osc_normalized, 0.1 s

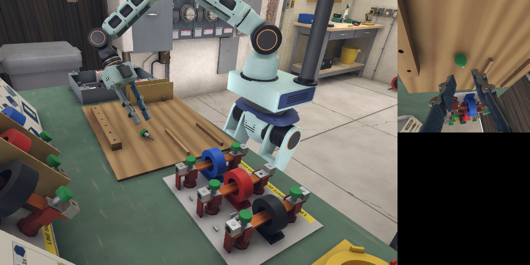R 507 -61 85, -22 57 -79, -93 -36 0, 35. Base. Camera 816 727 491, -50 -72 -48, -83 55 5

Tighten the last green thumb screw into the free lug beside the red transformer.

[0.001, 0.001, -0.024, 0.000, 0.000, 0.000, 0.49, 0.000, 0.000, 0.000]
